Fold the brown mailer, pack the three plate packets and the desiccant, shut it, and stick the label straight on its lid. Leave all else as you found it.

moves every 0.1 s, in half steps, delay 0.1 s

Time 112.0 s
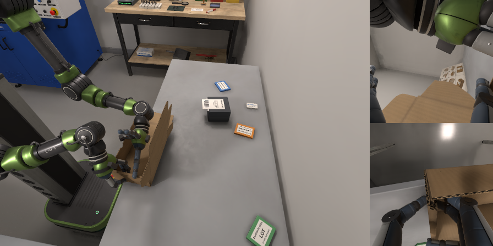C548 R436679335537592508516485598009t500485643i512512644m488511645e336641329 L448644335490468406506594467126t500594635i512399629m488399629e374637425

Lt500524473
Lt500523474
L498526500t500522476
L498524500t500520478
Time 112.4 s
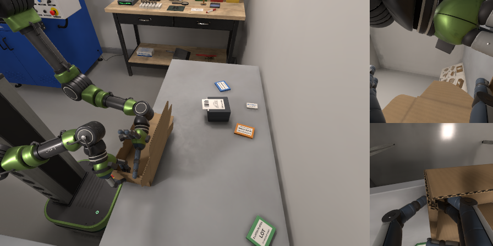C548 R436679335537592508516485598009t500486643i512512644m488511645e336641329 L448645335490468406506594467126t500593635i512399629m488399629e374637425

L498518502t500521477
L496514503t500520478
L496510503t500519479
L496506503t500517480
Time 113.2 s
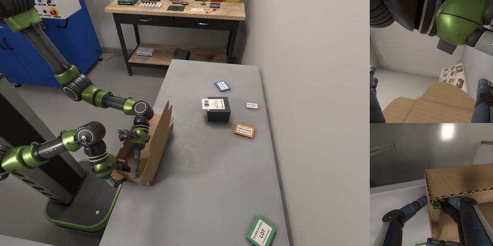C548 R436680335537593508516485598008t500487642i512513644m488511645e336641329 L448644335490468406506594468126t500596632i512399629m488399629e373637426

L499494504t500513486
L499492504t500513486
L499494504t500511486
L498492502t500506492
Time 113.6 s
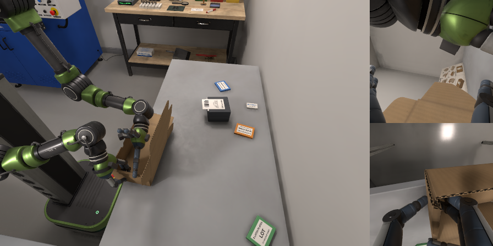C548 R436680335537593508516485598008t500487642i512513644m488511645e335641329 L448643335490469405505595468126t500599631i512399629m488399629e373637426

Lt500504496
Rt500519491i500486494m500483492 L498500502t500501498
hold
hold
Lt500503497
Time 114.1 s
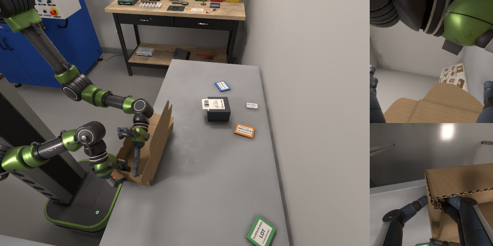C548 R436680335537593508516485598007t500487642i512513644m488511645e335641329 L448642335490469405505595469126t500602628i512399629m488399629e373637426

Lt500502498
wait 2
Rt500516493i500487495m500484493 L498502500t500502498
R498508500t500515494i500488495m500485493 L498506500
R498510500t500514495i500489496m500486494 L498512500
R498512500t500513495i500490496m500487494 L498518500t500503498
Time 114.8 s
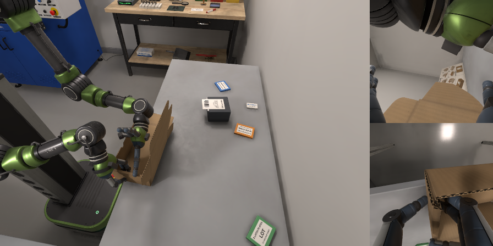C548 R436680335537593508516485598008t500487643i512513644m488511645e335641329 L448642336490470405505595469126t500600629i512399629m488399629e372637426

R498514500 L498524500t500504497
R498516500t500512495 L500530500t500506495
R498518500i500491497m500488495 L500534500t500508493
Rt500512496 L500536500t500511490
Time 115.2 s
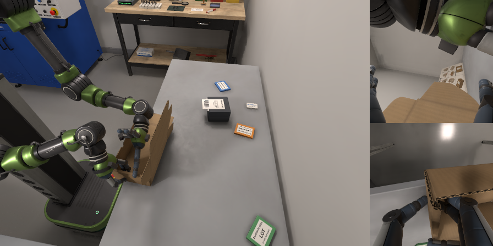C548 R436680335537592508516485598008t500487643i512513644m488511645e335641329 L448644336490469405506595468126t500596633i512399629m488399629e373637426

R498520500 L498536500t500515487
L498534498t500519483
Rt500513494i500492497m500490496 Lt500523479
L500528498t500526475
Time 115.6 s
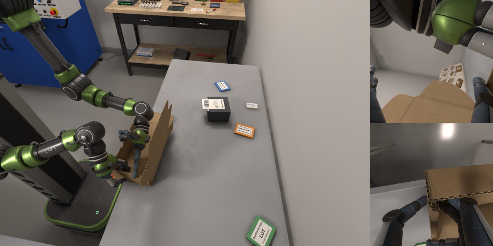C548 R436680335538592508516485598008t500486643i512512644m488511645e335641329 L448646336490469406507594468126t500588639i512399629m488399629e374637425

Lt500527473
L500528500t500527472
hold
Lt500525474
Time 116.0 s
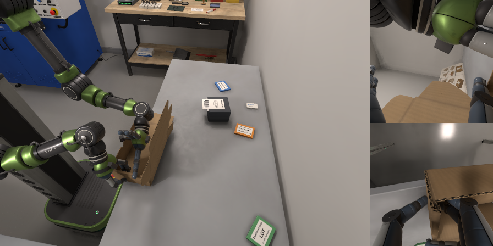C548 R436680335538592508516485598008t500487642i512513644m488511645e335641329 L448646336490468406507594467126t500591637i512399629m488399629e374637425

Lt500524475
hold
Lt500522478
Lt500521479
Lt500520480
Lt500519480
Lt500519481
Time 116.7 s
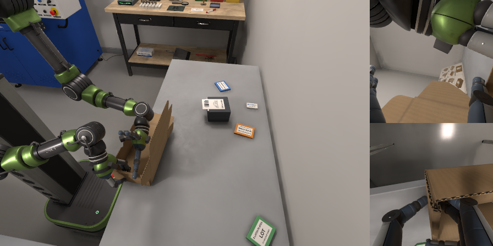C548 R436680335538592508516485598008t500487642i512513644m488511645e335641329 L448646336490468406506594468126t500588639i512399629m488399629e374637425

Lt500520480
Rt500513495 Lt500524479
Rt500518492i500487495m500485494 L498514500t500526479
Rt500519491m500484493 L498502502t500528478
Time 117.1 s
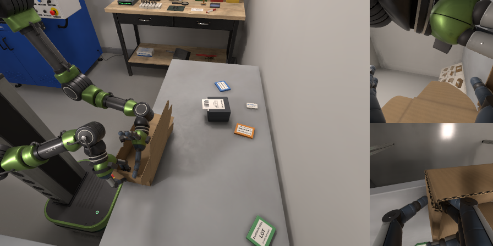C548 R436680335538592508516485598008t500487642i512513644m488512645e335641329 L448646335490468406506594467126t500584637i512399629m488399629e374637425

L499484508t500529475
L502466514t500525475
L507458537504500501500t500519479
L513458565506500501500t500516481
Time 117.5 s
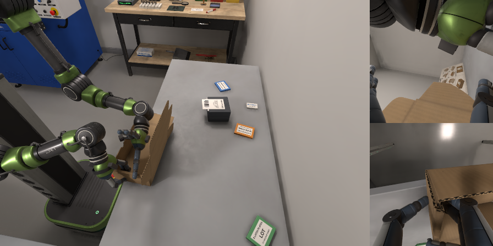C548 R436680335538592508516485598005t500489641i512512644m488511644e335641329 L448643335490468406506594467126t500599631i512399629m488399629e373637426

L513470583516500498500t500511486
L510482587526500495500t500504494
L503496580533502492500t500497502
L498510575539502489500t500495504
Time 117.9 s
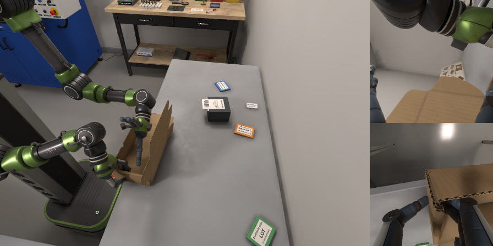C548 R436680335537592508516485598005t500489641i512512644m488511644e335641329 L450638346490474404506596473126t500608622i512399629m488399629e372638429

L496532559543504488500t500495505
L491554542545504488500
L487576520545504490500t500501499
L485588506543502490500
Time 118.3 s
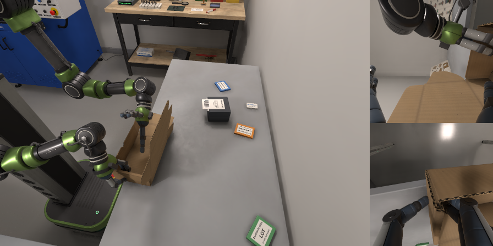C548 R436680335537592508516485598005t500489641i512512644m488511644e335641329 L449642356487497401512599495126t500603627i512399629m488399629e371638431

L486590500535502491500
L488582498525502493500
L492568499516500496500
L496554501
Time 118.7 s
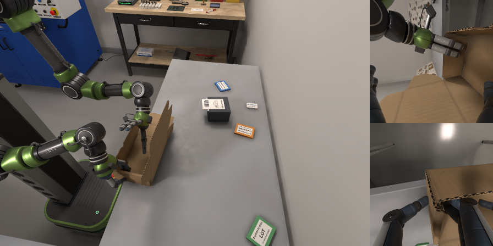C548 R436680335537592508516485598005t500489641i512512644m488511644e335641329 L447656357486517402517597515126t500602627i512399629m488399629e369639430

L498542500
L500532502
R497508504506496501500 L500530498t500505496
R497498504516494500500 Lt500509493
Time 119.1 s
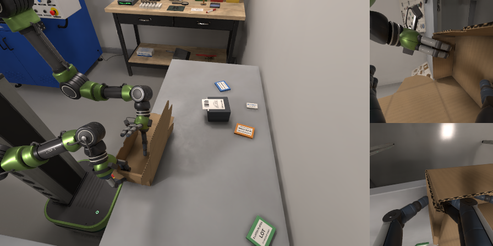C548 R436680335538592508516485598006t500489641i512512644m488511644e335641329 L447662358487522403519596520126t500596632i512399629m488399629e368639430

R497492504524490497500 L497522492494502503500t500512490
R496490503528490496500 Lt500515487
R496488503529488494500 Lt500518484
R496486501531488494500 Lt500520482
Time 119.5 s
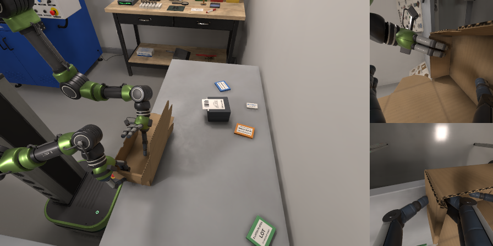C548 R436680335538591518512476596006t500488642i512512645m488511645e333641329 L447663358488525404519596523126t500592636i512399629m488399629e368639430

R496484501531488494500 Lt500521480
R496484499531488492500 Lt500522478
R497482496531488492500t500520490i500487494 Lt500522476
R497482496531488492500 Lt500523475
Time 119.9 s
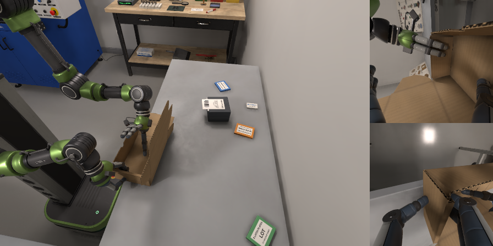C548 R435679335539586534506461592007t500487643i512512645m488511645e331642328 L447663357488525404519596523126t500595634i512399629m488399629e368639430

R497480496525490493500 Lt500524473
Rt500522490i500485493m500483492
Lt500523474
Lt500522475
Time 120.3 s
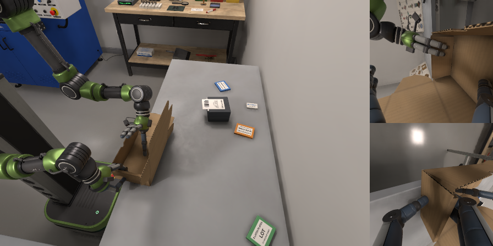C548 R435678335539579547500449586008t500486643i512513645m488511646e329642328 L447662357488525404518596522126t500596633i512399629m488399629e368639430

R500488502494502501500 Lt500521476
R503490504482506502500
R503492504473510506500 Lt500520477
R503496506469512506500 Lt500519478
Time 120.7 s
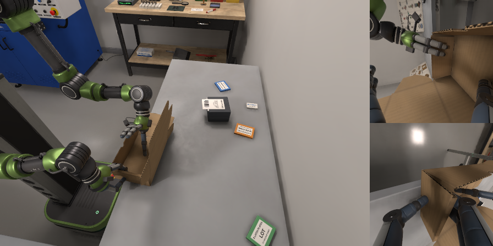C548 R435678335539580545501451587008t500486643i512512646m488511646e329642328 L447662357488525404518596522126t500597633i512399629m488399629e368639430

R503498506467514507500 Lt500518479
R505500505465514507500t500523488i500484492m500481490 Lt500517480
R505502505465514507500 Lt500516482
R505504505465512509500 Lt500515483
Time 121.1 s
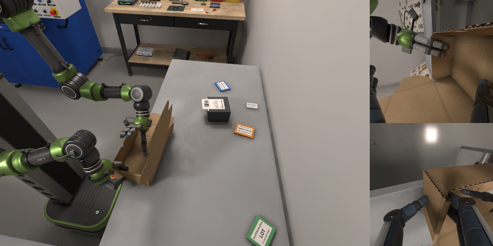C548 R435678335539588526509468594006t500487643i512511645m488510645e332642328 L447662357488525404519596522126t500596633i512399629m488399629e368639430

R504506503473510506500i500486494m500483492 Lt500514484
R504504501482506504500 Lt500514484
hold
R504504499 Lt500516482
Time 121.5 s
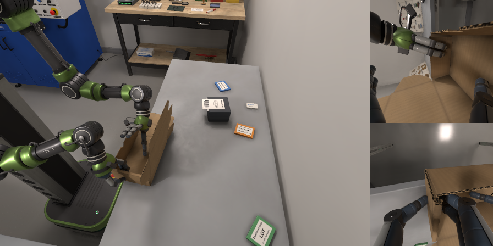C548 R435679335537592509515484598004t500487643i512509643m488508644e335641329 L447663358488525404519596522126t500593635i512399629m488399629e368639430

Rt500523488i500488496m500485494 Lt500515485
Lt500519481
Lt500519480
Lt500520480
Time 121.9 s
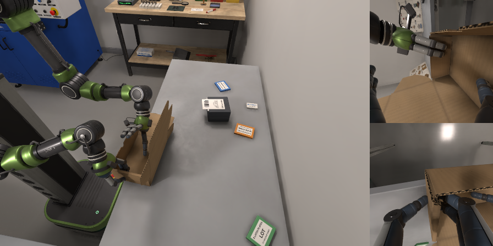C548 R435679335537593508516485598004t500487643i512509644m488508644e336641329 L447663358488525404519596522126t500593634i512399629m488399629e368639430

Rt500519491i500491497m500488496 L499518496t500519479
Rt500516493i500494498m500490497 L500510498t500516482
Rt500514494i500495499m500492497 L502492500490502503500t500515483
Rt500512495i500496499m500493497 L502468500486502504500t500514484
